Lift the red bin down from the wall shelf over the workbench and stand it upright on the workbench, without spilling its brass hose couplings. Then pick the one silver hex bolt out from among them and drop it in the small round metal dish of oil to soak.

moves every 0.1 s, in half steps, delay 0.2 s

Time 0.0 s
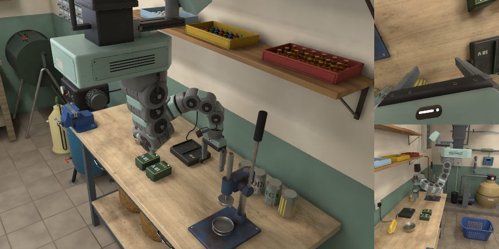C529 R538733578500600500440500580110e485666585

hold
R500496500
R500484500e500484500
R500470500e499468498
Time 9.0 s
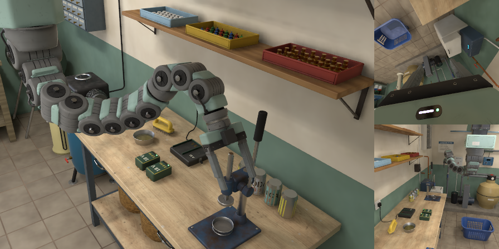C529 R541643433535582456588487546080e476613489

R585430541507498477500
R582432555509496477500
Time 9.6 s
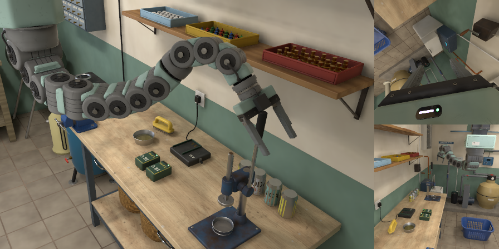C529 R568621445553576461583465544080e484594485

R543444601527488478500
R535446601527488478500
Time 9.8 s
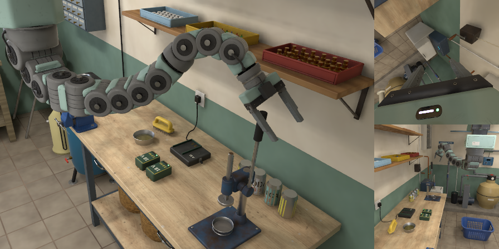C529 R575613457561573471577453543080e485590486

R527448606529488479500
R521454612530488481500
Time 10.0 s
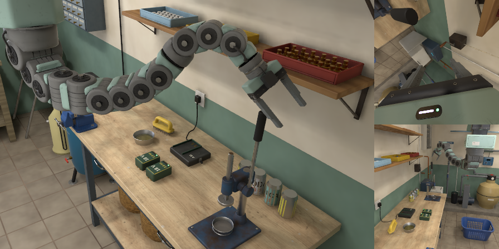C529 R579607468568571481571443541080e485588487

R517458612530486481500
R512460613530486481500
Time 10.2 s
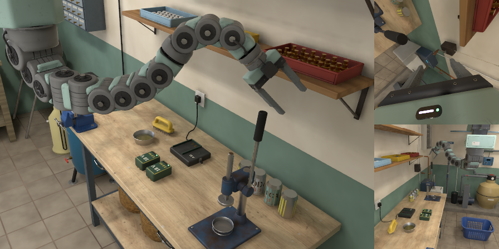C529 R582601480574567491565434537080e485587489

R507462609531486482500
R506466610533484484500
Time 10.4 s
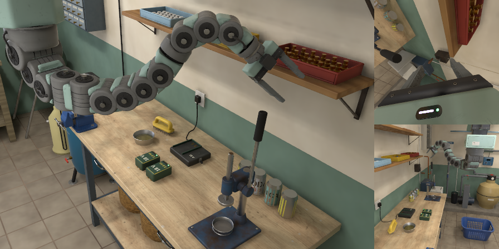C529 R583597492578562502558425532080e485588491

R504468597528486485500
R503470583523488488500
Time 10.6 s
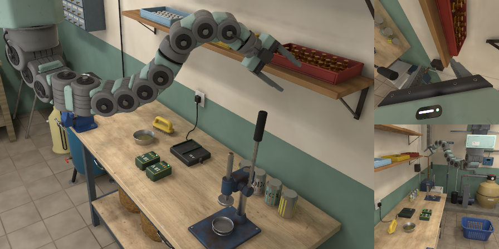C529 R584594501581558510554420527080e485589494

R502478560517492489500
R501486535512496493500
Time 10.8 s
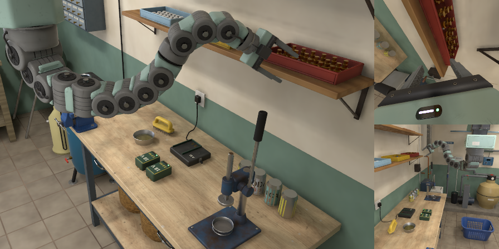C529 R584589514583551522547414519080e485592496

R501496516
hold
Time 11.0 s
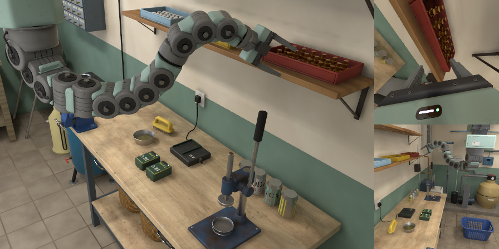C529 R584587520584546527544411516080e485593498

R500502500500498500500
hold
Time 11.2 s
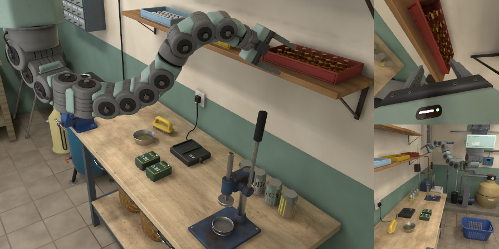C529 R585586521585545528543411514080e485594499

hold
R504504502499498503530
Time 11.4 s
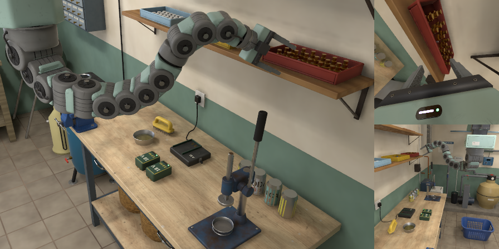C529 R585587521584545529543411515080e485594498

R507508507498494504500
R511510514495488508500
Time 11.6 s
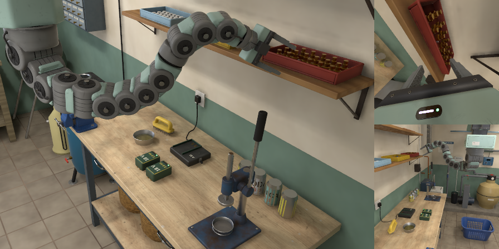C529 R585587521584546529543411515080e485594498

R517514520494482509500
R523520526491478513500
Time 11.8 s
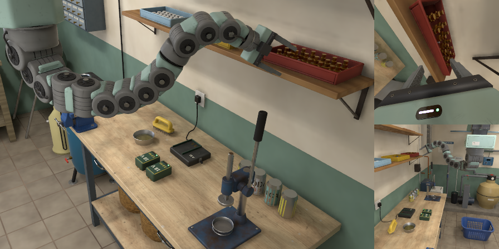C529 R585588522583547530544412516080e485592497

R525524529491474515500
R522520524492478514500e527424502
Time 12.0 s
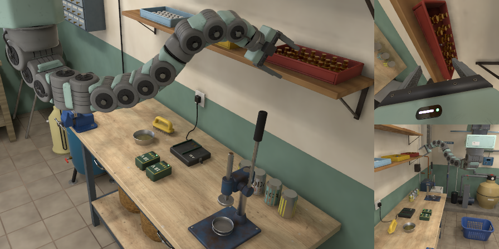C529 R587589524579551534546414521092e487587494

R518514517495482510500e526438514
R518516517495484510500e524436530
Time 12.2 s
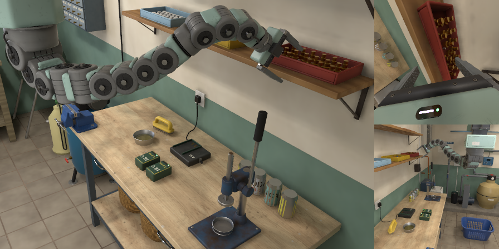C529 R591593527573556540548417529110e489578492

R512516516495486508500e522444538
R507528519497490507500e517474541
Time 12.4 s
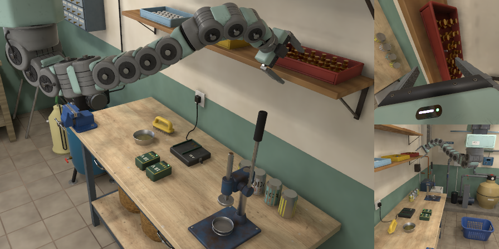C529 R593595529566561544550421535110e492572493

R502538506496496505500e512510523
R493534497497498502500e507544493
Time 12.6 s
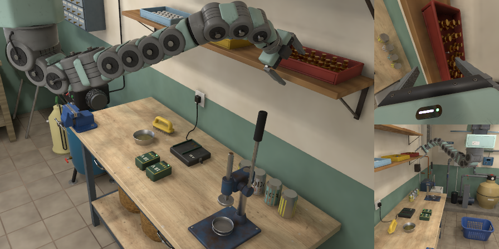C529 R594596531563562547550422537110e495566497

R485522488
R481508486
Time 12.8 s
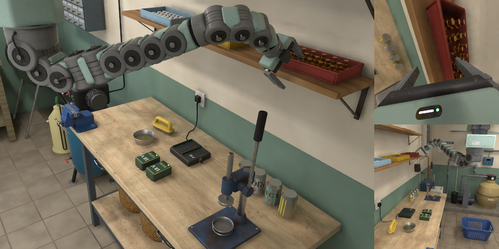C529 R594600531561564548551423539110e496567499

R478506483
R474506478
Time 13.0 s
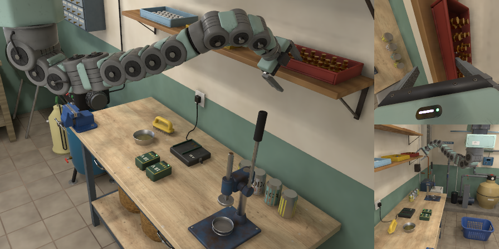C529 R592602530561564547550423540110e496573497

R476506477
R476506477
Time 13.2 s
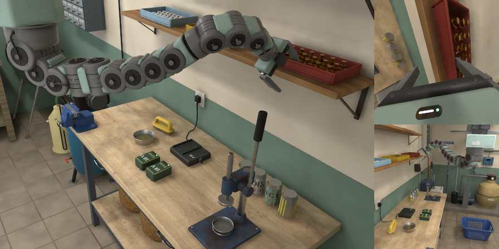C529 R590602529561564547550423540110e495578495

R477506479
R474506478
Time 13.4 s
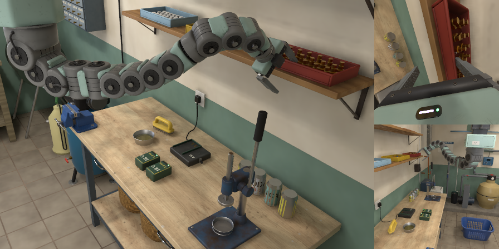C529 R587602526561564547550423540110e494582493

R475506480
R475506480
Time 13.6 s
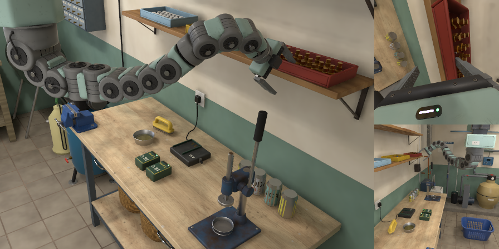C529 R585602524561563547550423540110e493584491

R477506479
R476506477
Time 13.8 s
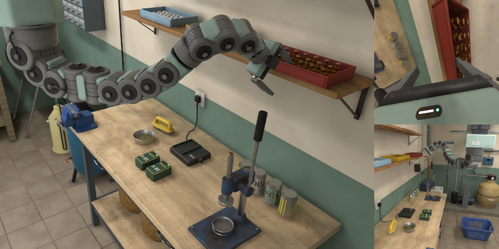C529 R582602522561563547549423540110e492586489

R482504483503500498500
R497498495510500489500
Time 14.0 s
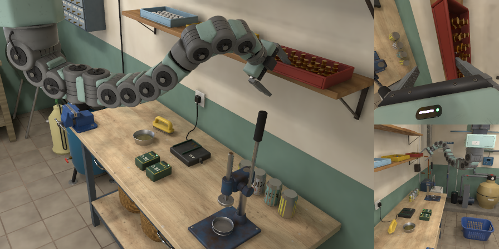C529 R580602520561563547550423540110e491588487

R511494507516500480500
R517488513522500474500
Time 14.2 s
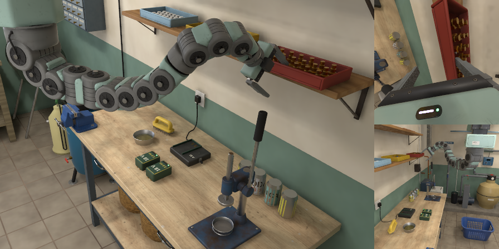C529 R578602519563561549548421538110e490591485

R519486514522500472500
R519488514524500471500
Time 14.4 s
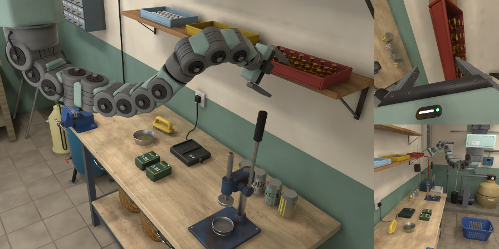C529 R579602519566555551543417534110e489596484

R520484516523500469500
R519486514523500469500
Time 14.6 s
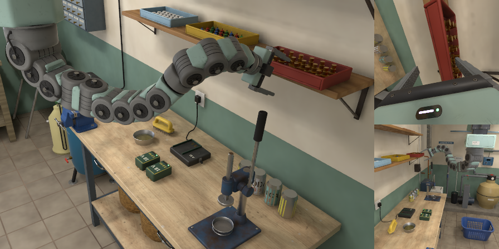C529 R582600521572541556532409526110e487604483

R519482514523500469500
R516482514524502471500
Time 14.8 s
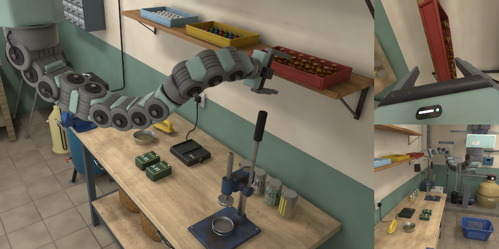C529 R584599523575529559522404518110e486611483

R513488509522502474500
R510490508514500481500
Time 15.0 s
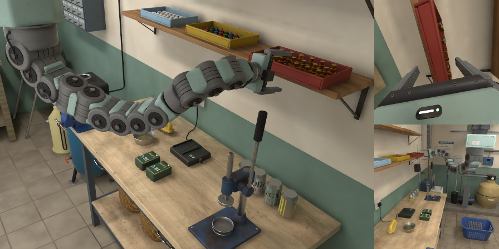C529 R585597524577519561514402512110e485617484

R508492502509502487500
hold
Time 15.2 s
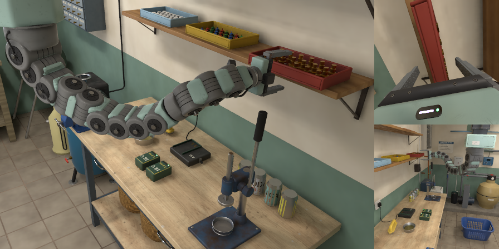C529 R587596525578507562506400504110e484623485

hold
R500500500
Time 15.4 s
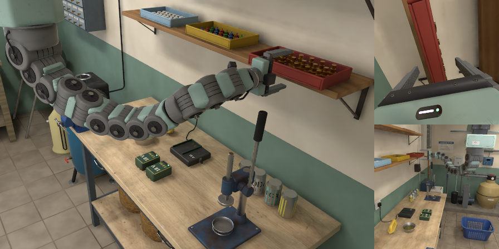C529 R588595525579501562501400500110e484625486

hold
R500500500500500500460
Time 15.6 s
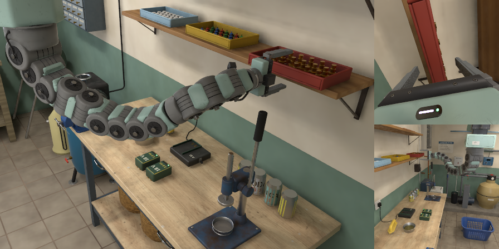C529 R588595525579500561500400500110e484626486

R500500500500500500460
R500500500500500500460
hold
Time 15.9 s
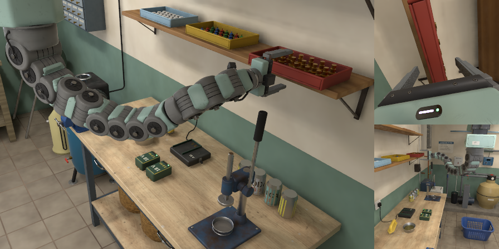C529 R588595525579500561500400500110e484626486

R500500500500500500460
R500500500500500500460
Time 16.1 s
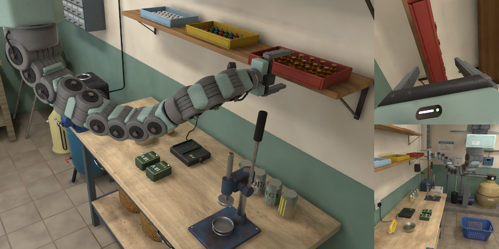C529 R587595525579500561500400500108e484626486

R500500500500500500460
R500500500500500500460
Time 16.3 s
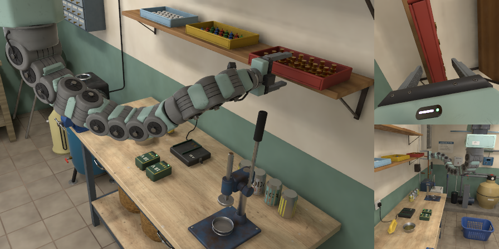C529 R587595525579500561500400500090e484626486

R500500500500500500460
R500500500500500500460
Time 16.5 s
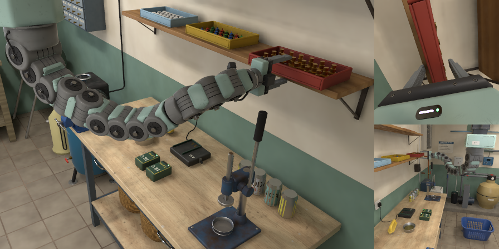C529 R587595525579500561500400500068e484626486

R500500500500500500460
R500498500500500500460
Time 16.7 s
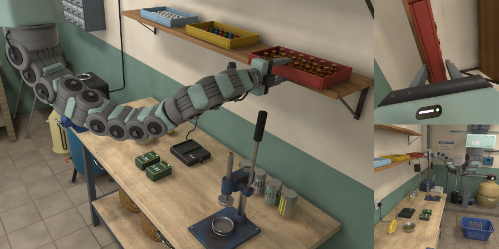C529 R587595525579500561500400500054e484626486

hold
hold
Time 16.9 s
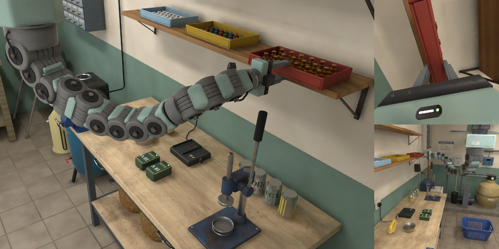C529 R587596525579501561501400500040e484626486

R500496500501500497500
R500492500502500496500
R500486500
R500478500504500495500
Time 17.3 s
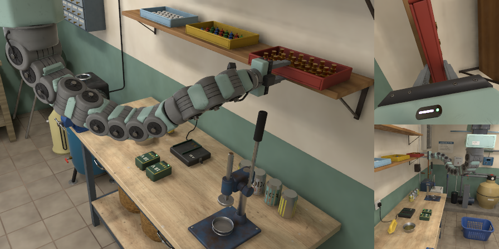C529 R588595525579501561501400500039e484626486

R500474500506500491500
R501474502
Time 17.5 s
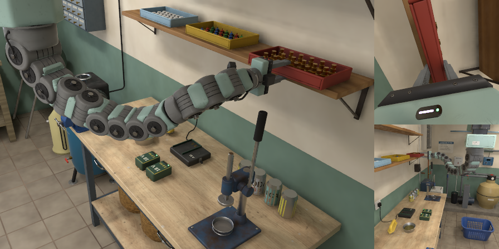C529 R587595525579502561501400501039e484626486

R501482502
hold
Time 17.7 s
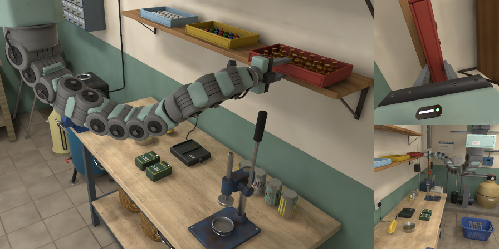C529 R587593525579500561500400500039e484625486

hold
hold
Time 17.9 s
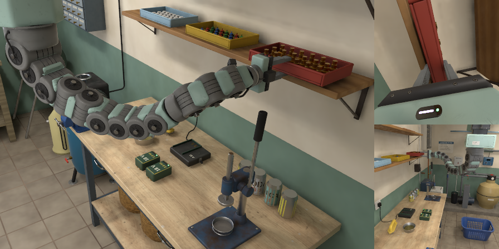C529 R587592525579500561500400500039e484624486

hold
R493492500
R481492500
R463492497
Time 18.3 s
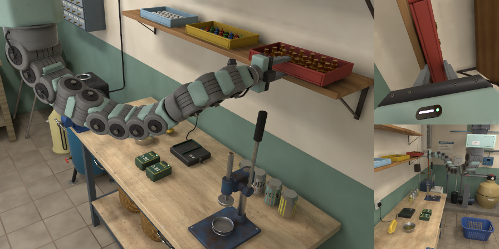C529 R587592525579500561500400500039e484624486

R446490497
R430488497
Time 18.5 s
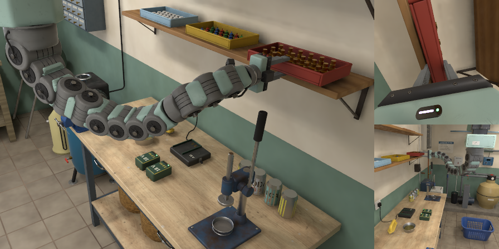C529 R585592525579500561500400500039e483625486

R417484496
R411488495e449548494
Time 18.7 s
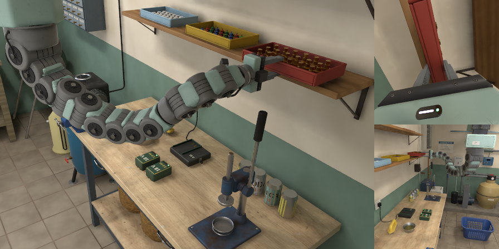C529 R579592524579500561500400500039e480629486

R409490494
R410494496
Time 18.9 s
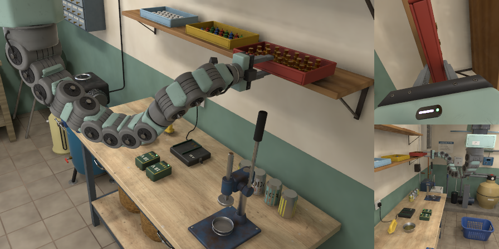C529 R573591524579500561500400500039e476632486

R407498495
R410510500
